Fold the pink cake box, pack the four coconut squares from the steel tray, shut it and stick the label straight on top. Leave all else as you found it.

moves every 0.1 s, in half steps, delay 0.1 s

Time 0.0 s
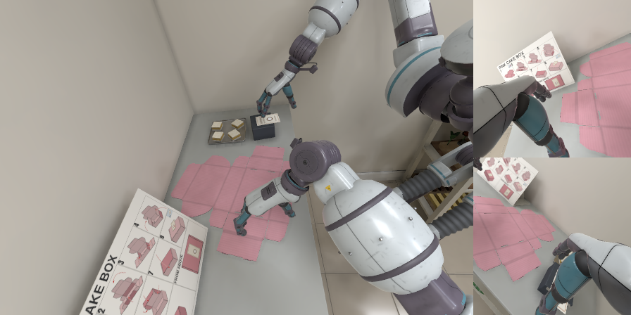C544 R524642462500600500402500480119t521486652i530630654m506630655e635527515 L499643330500600500598500520119t522514652i530370654m506370654e587629246

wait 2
B500503498
B500506495
B500509492
B500512490
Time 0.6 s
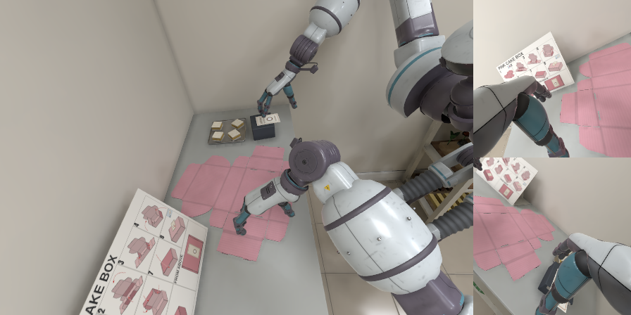C544 R525642463500600500402500481119t521486652i530630654m506630655e636527514 L498643330500600500598500519119t522514652i530370654m506370654e586629246

B500515488
B500517486
B500519484
B500522482
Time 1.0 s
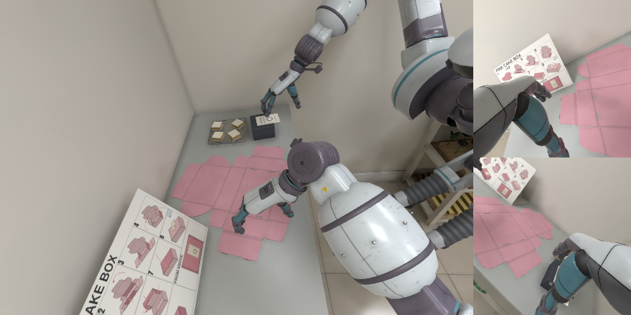C544 R528642462500600500401500484119t521486652i530630654m506630655e641527510 L498643331500600500599500516119t522514652i530370654m506370654e582629243

B499524479
B499527477
B500529476
B501531475
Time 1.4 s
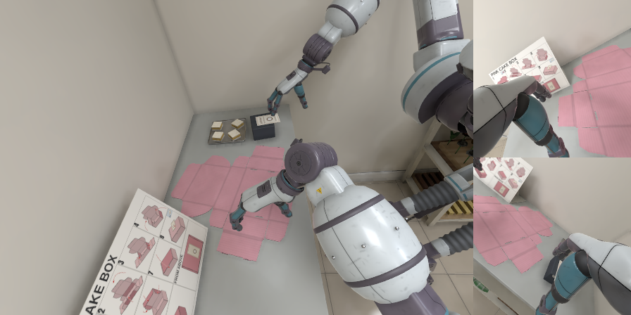C544 R536642461500600500400500491119t521486652i530630654m506630655e651527502 L496643332500600500600500509119t522514652i530370654m506370654e576629240

B500532473
B500534471
B500535470
B500537470
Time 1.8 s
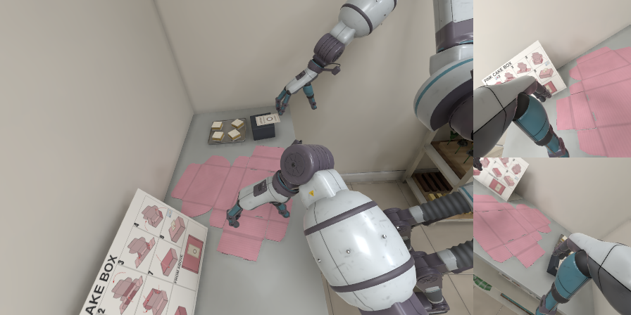C544 R544642459500600500400500498119t521486652i530630654m506630655e663527490 L494644334500600500600500502119t522514652i530370654m506370654e566629235

B500538469
B501538468
B501539467
B500540467
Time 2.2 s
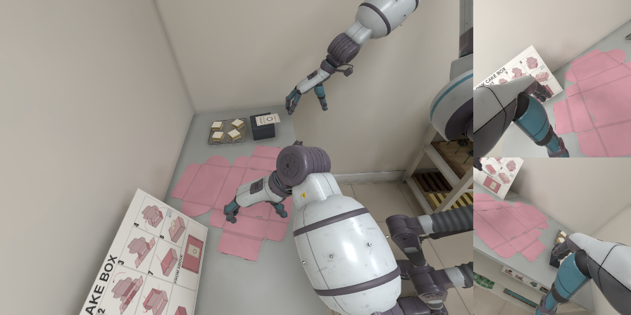C544 R555642455499600500400499509119t521486652i530630654m506630655e675527476 L492643336500600500600500491119t522514652i530370654m506370654e554629231

B500540467
B500539467
B500539467
B500539467
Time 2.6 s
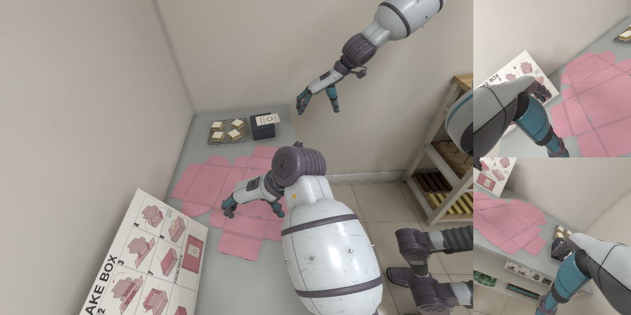C544 R564642451499600500402499518119t521486652i530630654m506630655e686527459 L491643338500600500598500482119t522514652i530370654m506370654e542629227

B501539468
B501538469
B500536469
B500535470
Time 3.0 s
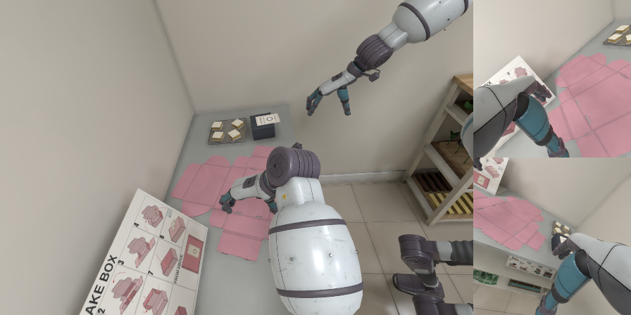C544 R574642445500600500404499529119t521486652i530630654m506630655e696527441 L489643340500600500596500471119t522514652i530370654m506370654e529629225

B500534472
B500532473
B500530475
B500528477
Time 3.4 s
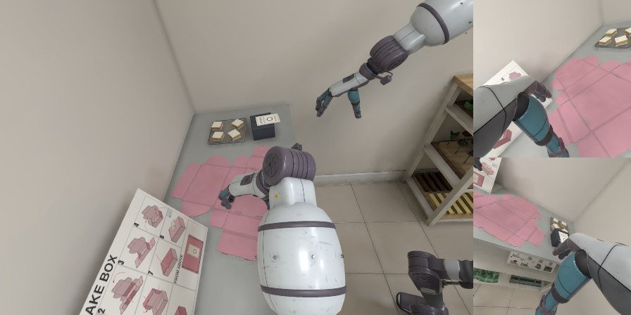C544 R581642441500600500407499536119t521486652i530630654m506630655e703527425 L488643342500600500593500464119t522514652i530370654m506370654e518629225

B500526478
B500524480
B500522482
B500519484
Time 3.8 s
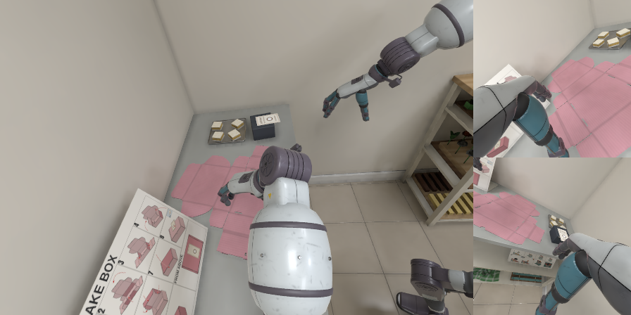C544 R586642436500600500409499542119t521486652i530630654m506630655e707527413 L488643344500600500591500458119t522514652i530370654m506370654e509629225

B500516486
B500513489
B500511491
B500508493
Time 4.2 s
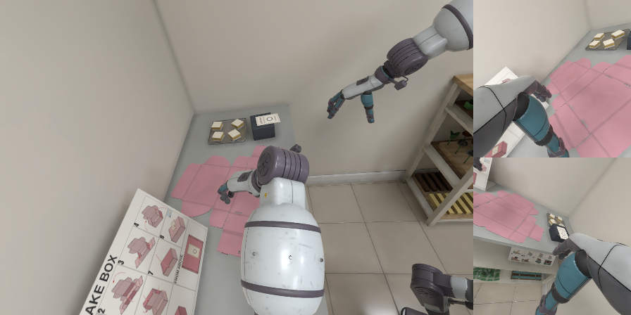C544 R590642433500600500411499546119t521486652i530630654m506630655e709527404 L487643345500600501589500454119t522514652i530370654m506370654e504629225

B499505495
B499503498
hold
hold
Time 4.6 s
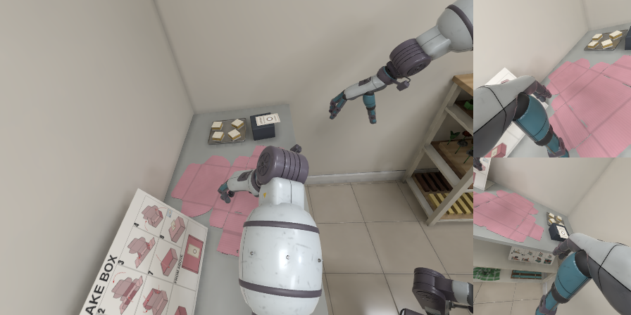C544 R591642432500600500412500547119t521486652i530630654m506630655e710527401 L487643346500600500588500453119t522514652i530370654m506370654e502629225

hold
L500498500
R500492500e512506510 L500492500e501506506
R501482498e523510520 L500482500e503510509
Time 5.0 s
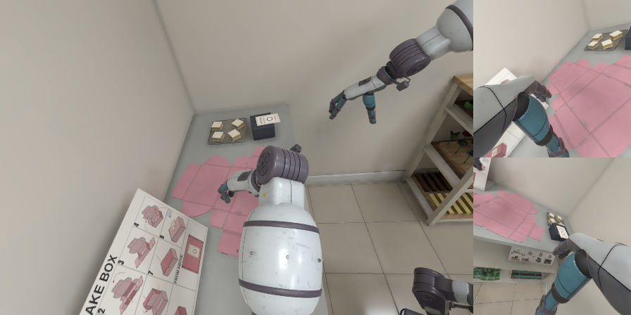C544 R591642432500600500412500547119t521486652i530630654m506630655e710527401 L487643346500600500588500453119t522514652i530370654m506370654e502629225

R502476501e525506523 L502476501e505504510
R502470501e522498521 L503468499e508492510
R500462500e522492521 L500462500e508486510
R499454497e523490520 L500454500e507480512
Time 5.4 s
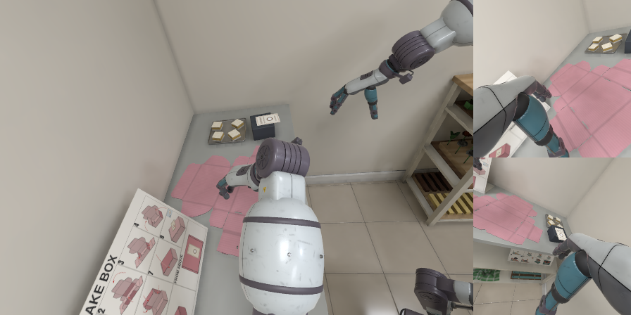C544 R591635432500600500412499547119t521486652i530630654m506630655e715528406 L487636346500600501588500453119t522514652i530370654m506370654e503629227

R500450500e522488517 L500450500e506476513
R500452500e519486515 L500452500e507474512
R500458500502500501500e513482513 L500458500e507472507
R500458500e511478512 L500460500e506470506
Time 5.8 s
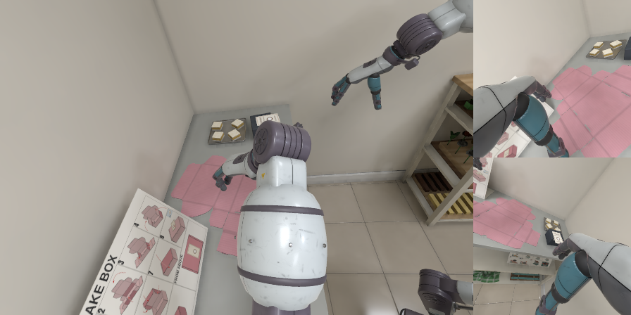C544 R591625431499600500412499547119t521486652i530630654m506630655e720526409 L487626346500600501588500453119t522514652i530370654m506370654e504624230

R500456500e510476511 L500458500501500503500e506470506
R500458500e510476511 L500456500e506468506
R500462500e507476512 L502460501500500500500e507468504
R499458502e508476510 L500458500e507466504
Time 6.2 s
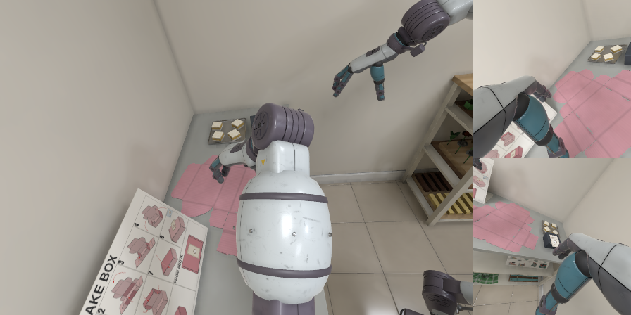C544 R591616431499600501412499547119t521486652i530630654m506630655e722521412 L487617346499600501588501453119t522514652i530370654m506370654e506617231

R499458502e508476510 L500458500e507466504
R498458499e508476510 L500456500e506466506
R501458498e509476508 L500456500e507466504
R501458498e509474508 L500458500e507466504
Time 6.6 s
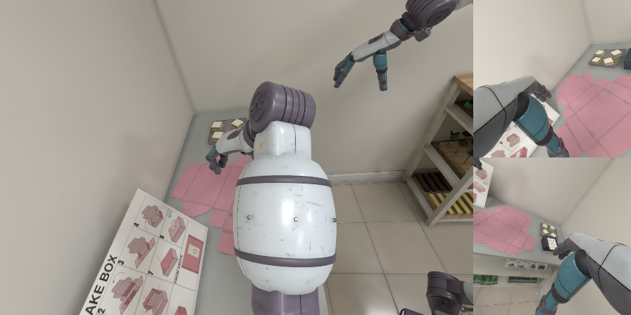C544 R591606432499600501412499547119t521486652i530630654m506630655e724515414 L487607346499600501588501453119t522514652i530370654m506370654e507610232

R500460500e506474509 L500460500e508464503
R499456502e506474509 L500456500e508462503
R500458500499500502500e507474507 L500458500e508464503
R500460500e507472507 L500458500e509464501
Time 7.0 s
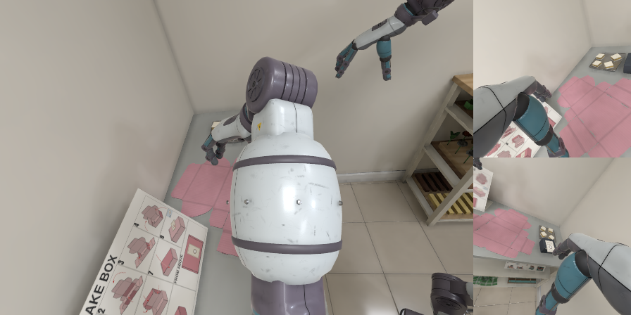C544 R591597432499600501412499547119t521486652i530630654m506630655e725510416 L487598346499600501588501453119t522514652i530370654m506370654e509602233

R501460498e506472509 L500460500501500503500e510464499
R501458498e505472510 L500456500e512460500
R500456500e505470510 L503456499e512458500
R500458500e505470510 L502458501e514458500
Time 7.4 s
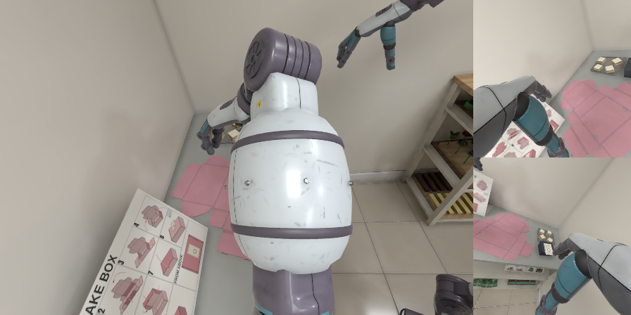C544 R591588431498600501412498547119t521486652i530630654m506630655e727504418 L487588346498600501588502453119t522514652i530370654m506370654e511594233

R500456500502500501500e506470509 L502458501e516458501
R502456501e506470509 L500454500e517456499
R502456501e505470510 L500454500e519456500
R500458500e503468509 L501458498e523458498
